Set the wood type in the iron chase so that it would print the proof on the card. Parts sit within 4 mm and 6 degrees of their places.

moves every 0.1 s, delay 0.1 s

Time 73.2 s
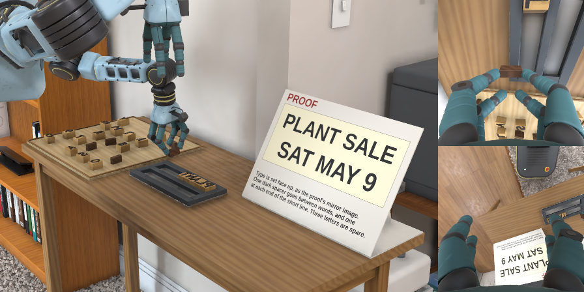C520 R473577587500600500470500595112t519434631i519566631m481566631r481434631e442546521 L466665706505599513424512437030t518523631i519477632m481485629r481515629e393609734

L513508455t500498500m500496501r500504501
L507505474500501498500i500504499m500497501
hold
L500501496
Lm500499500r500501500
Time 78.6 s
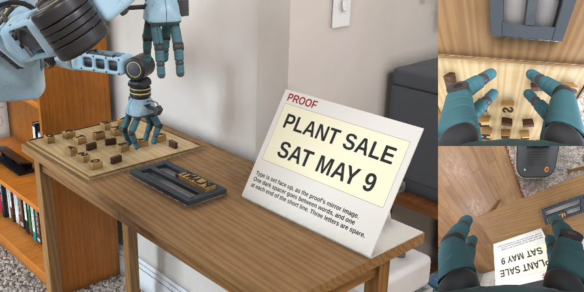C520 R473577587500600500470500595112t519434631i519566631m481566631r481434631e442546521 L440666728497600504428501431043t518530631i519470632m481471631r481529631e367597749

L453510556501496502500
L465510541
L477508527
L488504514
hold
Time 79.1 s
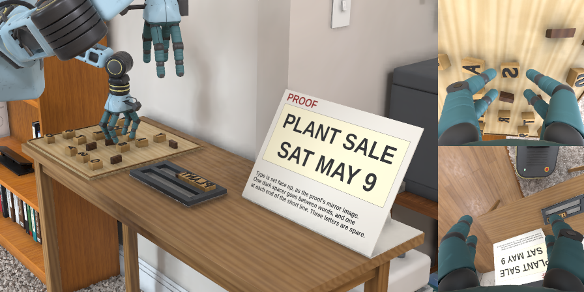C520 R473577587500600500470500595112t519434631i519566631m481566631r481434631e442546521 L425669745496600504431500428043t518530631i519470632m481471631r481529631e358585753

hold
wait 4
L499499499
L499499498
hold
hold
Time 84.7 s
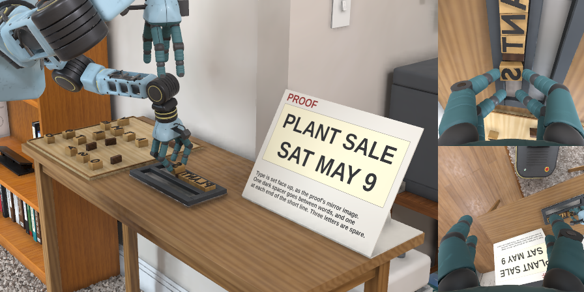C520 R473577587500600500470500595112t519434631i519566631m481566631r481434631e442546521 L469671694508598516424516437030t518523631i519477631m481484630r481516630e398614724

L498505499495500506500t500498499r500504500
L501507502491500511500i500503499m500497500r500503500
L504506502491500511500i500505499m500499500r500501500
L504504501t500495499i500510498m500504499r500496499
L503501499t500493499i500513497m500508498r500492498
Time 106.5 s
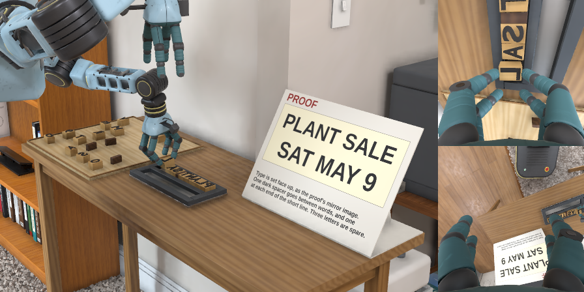C520 R473577587500600500470500595112t519434631i519566631m481566631r481434631e442546521 L461671703508599515424516437030t519522631i519476631m481480630r481521630e389614731

L498505499495500506500m500506498r500494498
L502506502491500512500i500510498m500502500r500498500
L504506502491500512500t500496500i500508499m500498501r500502501
L504504500t500497500i500506499m500496502r500504502
L503501499497500503500t500498500i500505499m500495501r500505501
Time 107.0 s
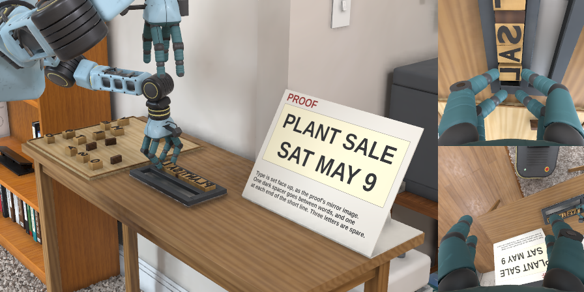C520 R473577587500600500470500595112t519434631i519566631m481566631r481434631e442546521 L461674703498600507423503437030t519522631i519476631m481486629r481515629e392613729

Li500504499
Lm500496500r500504500
Lt500498499i500503499
L499500500m500498501r500502501
Li500504499
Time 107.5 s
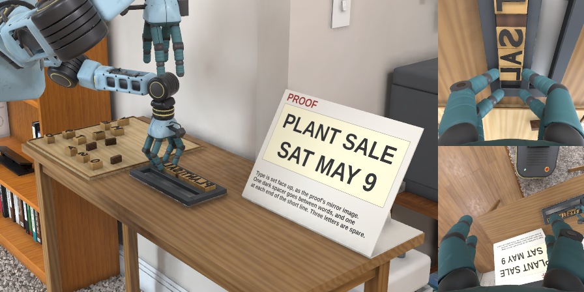C520 R473577587500600500470500595112t519434631i519566631m481566631r481434631e442546521 L462674703497600506423501437031t519523631i519476631m481480630r481521630e393613729

Lm500501500r500499500
L499500500499500499500t500499500i500502500
L499500500498500498500t500501500i500499500m500499499r500501499
L499500500497500498500t500504500i500497500m500496500r500504500
L499500501497500498500t500506500i500495500m500494500r500506500
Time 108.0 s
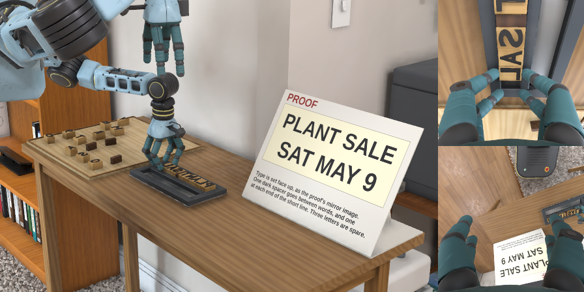C520 R473577587500600500470500595112t519434631i519566631m481566631r481434631e442546521 L462674703497600505423501437032t519523631i519475631m481480630r481521630e393613729

L499498501t500506500i500495500m500493501r500506501
L498496501i500497500m500494501r500505501
L498489501m500495501r500504501
L496483503500498500500m500497500
L490477513500494500500
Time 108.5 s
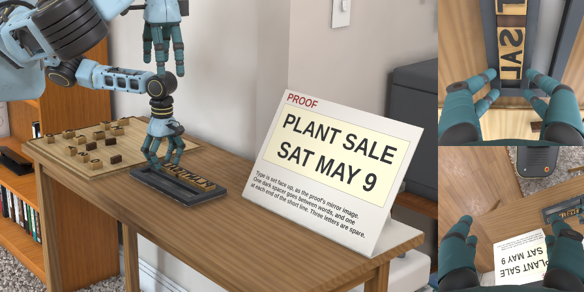C520 R473577587500600500470500595112t519434631i519566631m481566631r481434631e442546521 L461673703499600502423501437043t519530631i519470631m481472631r481528631e391613730

L482476527500488500500
L469482546500479500500
L459490562500472501500
L451496572500466501500
L448498578501464502500e445468533
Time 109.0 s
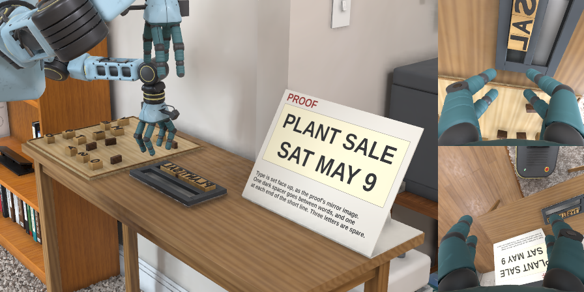C520 R473577587500600500470500595112t519434631i519566631m481566631r481434631e442546521 L454666714499600502436501423043t519530631i519470631m481471631r481529631e382609738

L446499579501462502500
L447499580501462502500
L447499580501462502500
L448498580501462502500
L449498580500462502500
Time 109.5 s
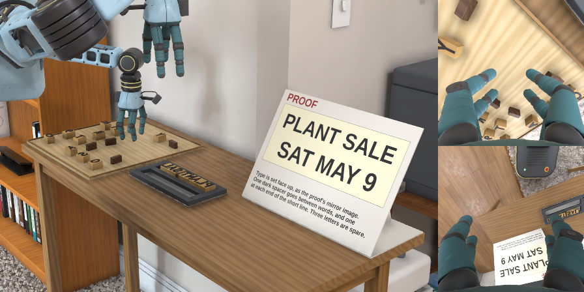C520 R473577587500600500470500595112t519434631i519566631m481566631r481434631e442546521 L433666744496600501481500402043t519530631i519470631m481471631r481529631e361595749

L450498579500462501500
L451499579500463501500
L452501579501463501500
L456505574501466501500
L461509565501469501500
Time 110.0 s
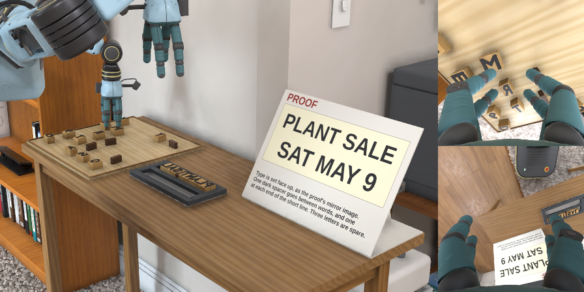C520 R473577587500600500470500595112t519434631i519566631m481566631r481434631e442546521 L412666778495600497536499407043t519530631i519470631m481471631r481529631e352576755

L470510548500477501500
L480509530500485501500
L489506514
hold
hold
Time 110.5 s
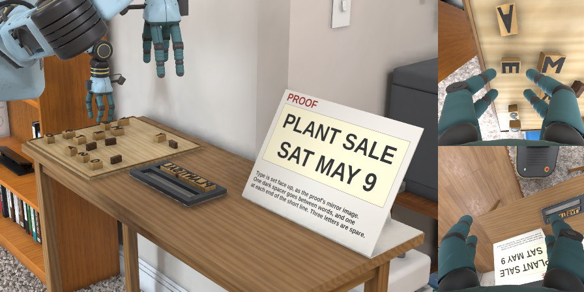C520 R473577587500600500470500595112t519434631i519566631m481566631r481434631e442546521 L402670794495600495559499419043t519530631i519470631m481471631r481529631e352581753

hold
hold
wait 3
L500499498
hold
hold
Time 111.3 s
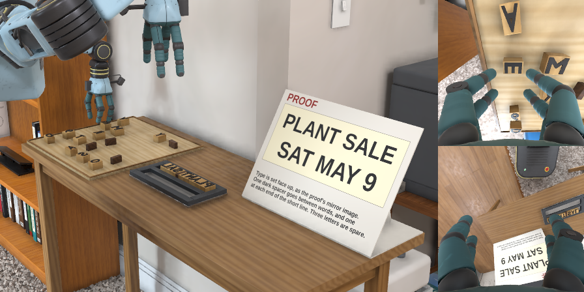C520 R473577587500600500470500595112t519434631i519566631m481566631r481434631e442546521 L402670794495600496559500419043t519530631i519470631m481471631r481529631e352581753

hold
L500505498
L502511497
L502513497
L501512498
hold
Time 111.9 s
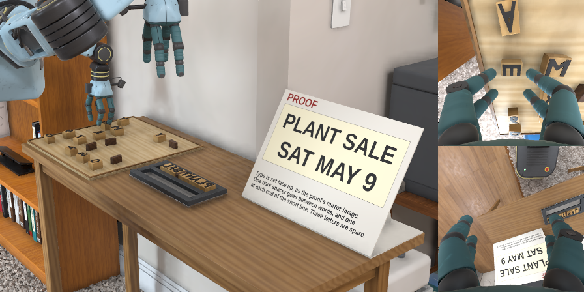C520 R473577587500600500470500595112t519434631i519566631m481566631r481434631e442546521 L403672793494600495559500419043t519530631i519470631m481471631r481529631e352584753

hold
hold
hold
Lt500495500i500506500m500505500r500495500
hold
Lt500495500r500494500
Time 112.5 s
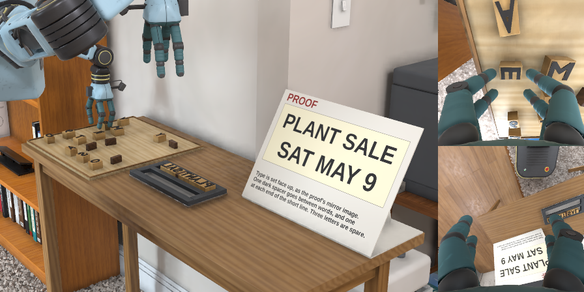C520 R473577587500600500470500595112t519434631i519566631m481566631r481434631e442546521 L403674793495600496559500419042t519529631i519471631m481471631r481528631e353585752

Lt500495500i500505500m500505500r500496500
Lt500496499i500506498m500505499r500494498
Lt500494498i500511497m500510498r500490497
Lt500492497i500514495m500512496r500488496
L500499499i500513496m500509497
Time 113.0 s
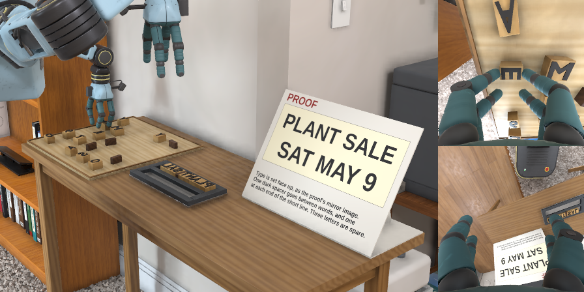C520 R473577587500600500470500595112t519434631i519566631m481566631r481434631e442546521 L403674793495600496559500419030t519523631i519477631m481480630r481519630e353585752

L500498499t500491498i500514496m500506498r500494498
L500493499t500492499i500512497m500501500r500498500
L500486498t500493499i500511497m500499501r500501501
L502475493501503500500t500494499i500510498m500497502r500503502
L507468485502507500500t500496499i500507499m500495502r500505502e498455511
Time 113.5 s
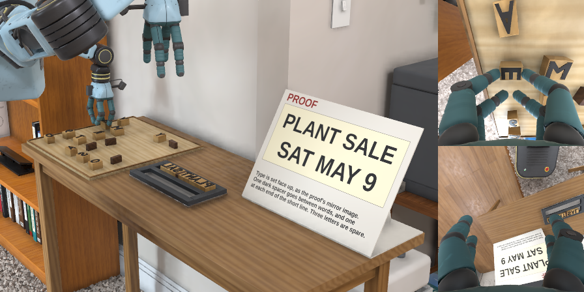C520 R473577587500600500470500595112t519434631i519566631m481566631r481434631e442546521 L403673793495600496559500419029t519523631i519477631m481488628r481511628e353584753

L517472467502516500500t500497500i500506499m500494502r500506502
L527481449502525501500t500498499i500505499m500494501r500505501
L535491434502532501500t500498500i500504499r500505501
L540496426503537500500m500497501
L544498422503539499500i500505499m500499500r500501500
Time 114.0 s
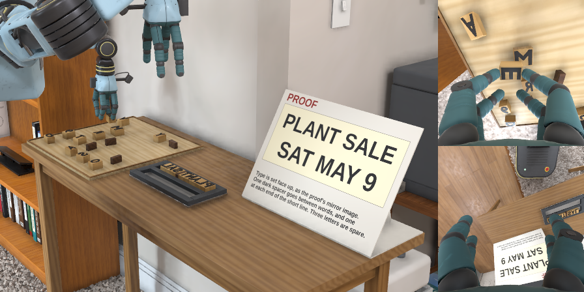C520 R473577587500600500470500595112t519434631i519566631m481566631r481434631e442546521 L412664778493600501535503406031t519524631i519477631m481481630r481518630e352573755

L546499421504540498500t500496499i500506499m500501500r500499500
L548499421504540497500
L549499421504540497500t500497499i500505499
L550498421503540496500m500499500r500501500
L550498421503541496500t500498499i500504499
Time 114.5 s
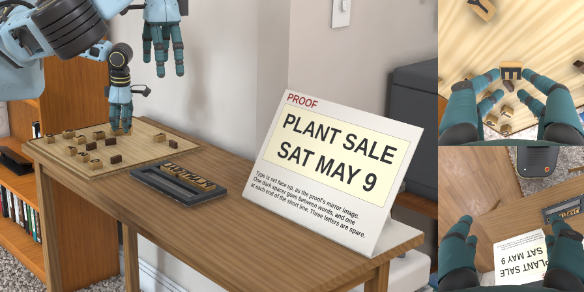C520 R473577587500600500470500595112t519434631i519566631m481566631r481434631e442546521 L430665748497600509482508402030t519523631i519477632m481481630r481518630e359593750

L550499421502541496500m500498500r500502500
L549502422502540496500i500505499m500499500r500501500
L546505427502537496500t500495499i500508498m500503499r500497499
L541508436501533496500t500493499i500511497m500507499r500494499
L530507452501525496500t500493498m500507498r500493498
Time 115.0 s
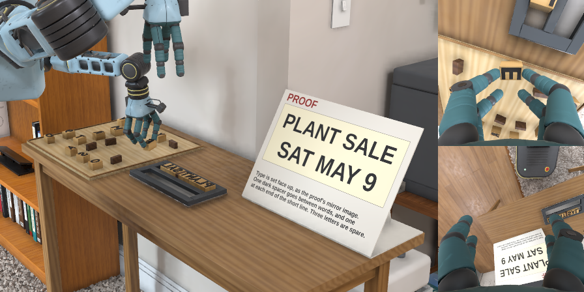C520 R473577587500600500470500595112t519434631i519566631m481566631r481434631e442546521 L450665719507599511436513425030t519523631i519477631m481481630r481518630e376609740

L519506469500516497500r500496499
L509503484t500495499i500508498m500499500r500501500
Lt500497499i500507498m500496501r500503501
Lt500498500i500505499m500495502r500505502
Li500504499m500495502
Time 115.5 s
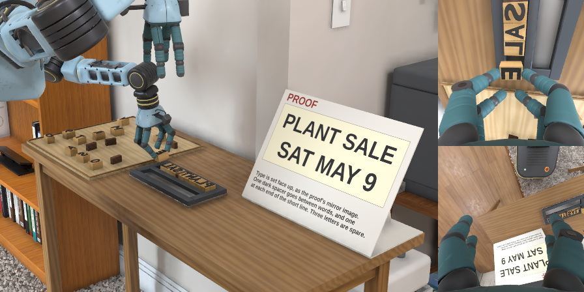C520 R473577587500600500470500595112t519434631i519566631m481566631r481434631e442546521 L456667709512599510423515438030t519523631i519477631m481484629r481515629e381611736

Lm500497501r500503501
hold
Lt500498499m500499500
Lm500499500r500501500
L498500501
Lt500496499i500506498m500502499r500498499
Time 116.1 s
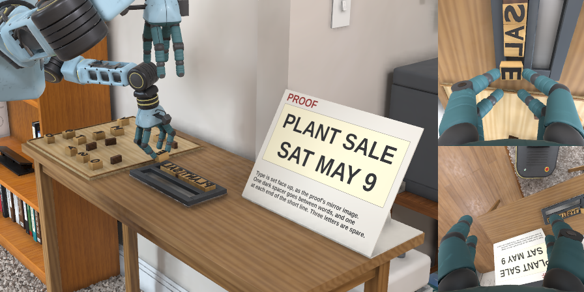C520 R473577587500600500470500595112t519434631i519566631m481566631r481434631e442546521 L457667709512599510423515438031t519524631i519477631m481480631r481519631e381611736

Lt500494499i500509497m500505498r500495498
L499500501t500493499i500510497m500506498r500494498
Li500510497
hold
Lt500495499i500508498m500499501r500501501
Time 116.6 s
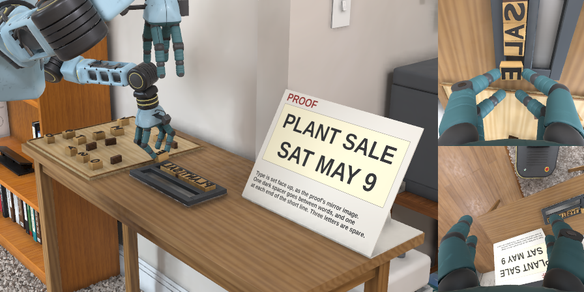C520 R473577587500600500470500595112t519434631i519566631m481566631r481434631e442546521 L456668709512599510423515438029t519523631i519478631m481485629r481513629e380611736

Lt500496499i500506499m500497501r500503501
L500502499499501500500t500497499i500504499m500495501r500505501
L501506498t500498499i500503499m500495501r500505501
L502509497498502499500r500504501
L503509496t500497499i500506498m500500501r500501500
L502509497t500494499i500510498m500505499r500495499
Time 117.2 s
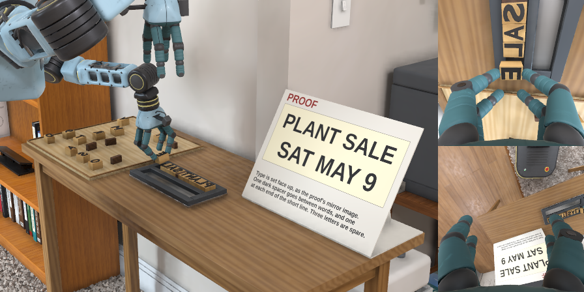C520 R473577587500600500470500595112t519434631i519566631m481566631r481434631e442546521 L457669708512599509423515438031t519523631i519477631m481480630r481518630e381612736

L501508498t500492499i500512497m500508498r500492498
L499507498t500492498i500512497
L496505497t500493498i500511497m500503499r500497499
L496504497499500502500t500495499i500508498m500498501r500502501
L498503498498500506500t500497499i500507498m500495501r500505501
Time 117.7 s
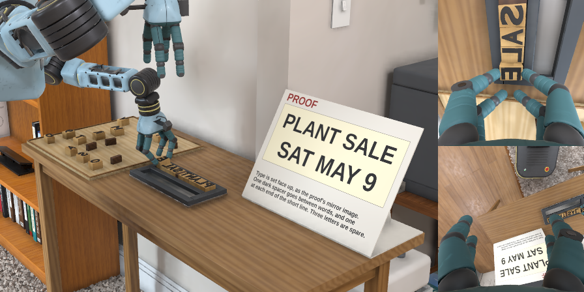C520 R473577587500600500470500595112t519434631i519566631m481566631r481434631e442546521 L457672707513599508422515439029t519523631i519477631m481487629r481512628e380613735

L501504500496499510500i500505499r500506502
L504505501496499513500t500498500i500505499m500495501
L504505502496500512500i500505499r500504501
Lr500501500
hold
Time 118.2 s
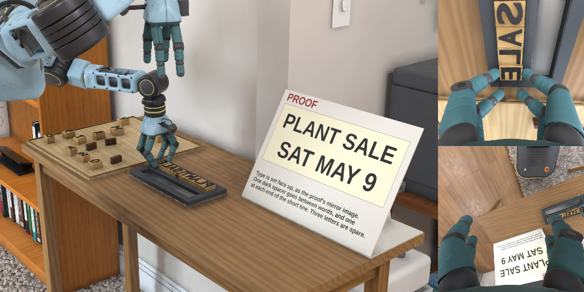C520 R473577587500600500470500595112t519434631i519566631m481566631r481434631e442546521 L458674707501600504422503438031t519523631i519476631m481481630r481518630e386613732

hold
Lr500501500
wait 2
L499500500499500499500t500499499i500502499
L499500500498500499500t500499500i500499500r500499500
L499500500498500498500t500502500i500498500m500498500r500502500
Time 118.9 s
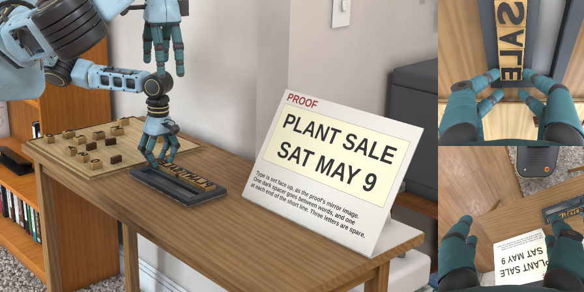C520 R473577587500600500470500595112t519434631i519566631m481566631r481434631e442546521 L458675707498600502421500438031t519524631i519476631m481480630r481519630e387613732

L499500501497500498500t500504500i500496500m500495500r500504500
L499498501t500507500i500493500m500492500r500509500
L499496501t500505500i500495500m500493501r500508501
L498489501t500502500i500498500m500495501r500507501
L495483502500499500500m500497501
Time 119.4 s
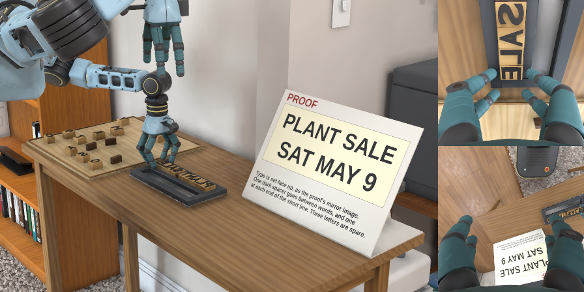C520 R473577587500600500470500595112t519434631i519566631m481566631r481434631e442546521 L458674708500600499421499438043t519530631i519470631m481473631r481526631e386613733

L483477506501497500500m500498500
L467476513502495501500e475487521
L445483522503492502500e456480530
L427492530503490503500
L420503533503489504500
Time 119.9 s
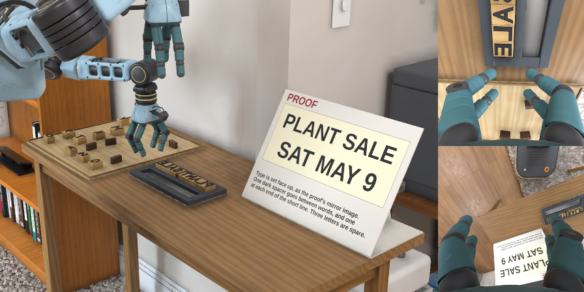C520 R473577587500600500470500595112t519434631i519566631m481566631r481434631e442546521 L444666713499600502426501433043t519530631i519470631m481471631r481529631e374607741

L423509531503490504500
L441510523502493504500
L461508515502495503500
L479505508
hold
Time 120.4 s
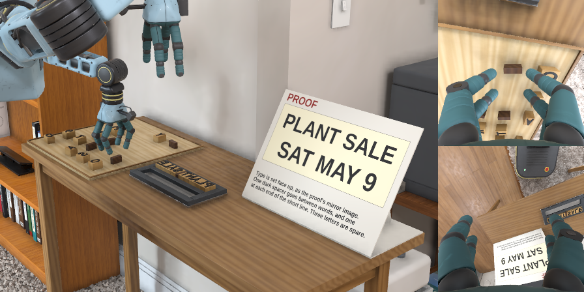C520 R473577587500600500470500595112t519434631i519566631m481566631r481434631e442546521 L423669722495600504433500426043t519530631i519471631m481471631r481529631e358595749

hold
hold
hold
hold
L500507499
L500513498
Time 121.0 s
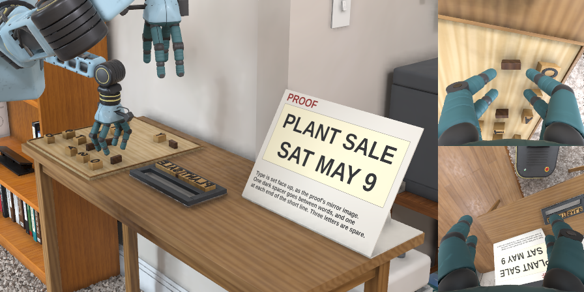C520 R473577587500600500470500595112t519434631i519566631m481566631r481434631e442546521 L422670722495600505434500425043t519530631i519471631m481471631r481529631e357594749

L500516498
L500514499
L499509499
hold
hold
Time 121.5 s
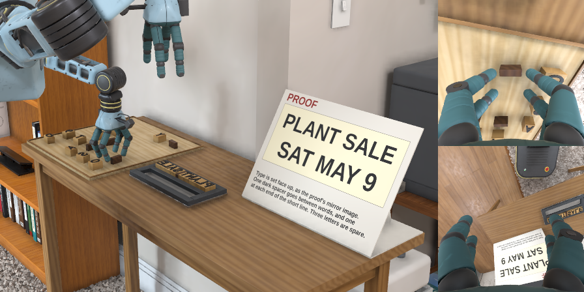C520 R473577587500600500470500595112t519434631i519566631m481566631r481434631e442546521 L422675722495600505434500425043t519530631i519471631m481471631r481529631e358598747

L499500500
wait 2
Lt500494500i500505500m500505500r500495500
hold
Lt500494500i500505500m500505500r500495500
Lt500499500i500502500m500502500r500498500
Lt500496499i500506499m500506499r500494499
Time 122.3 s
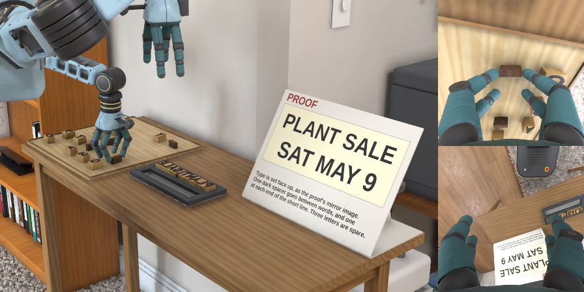C520 R473577587500600500470500595112t519434631i519566631m481566631r481434631e442546521 L422675722495600505434500425033t519524631i519475631m481475631r481525631e358598747

Lt500492498i500511497m500510498r500489497
Lt500490497i500514496m500513496r500486496
Lt500492497m500509497r500490497
Lt500492498i500512497m500504499r500496499
Lt500495499i500509498m500498501r500502501
